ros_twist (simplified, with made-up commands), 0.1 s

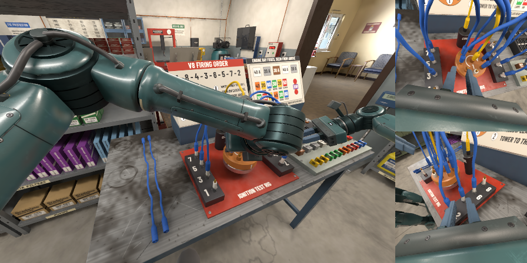R 525 -408 1023, 19 83 -53, 98 -22 2, 23. L 432 -143 1078, 69 -3 -72, -4 -100 1, 23. Base. Camera 118 -5 1343, 83 -4 -55, -5 -100 0

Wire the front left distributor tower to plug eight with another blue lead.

right_twist: {linear: {x: -0.106, y: -0.034, z: 0.103}, angular: {x: -0.58, y: 0.14, z: -0.17}}
right_gripper: {position: 0.023}
left_twist: {linear: {x: -0.087, y: 0.110, z: 0.009}, angular: {x: 0.06, y: 0.37, z: -0.48}}
left_gripper: {position: 0.023}
cmd_vel: {linear: {x: 0.000, y: 0.000}, angular: {z: 0.00}}
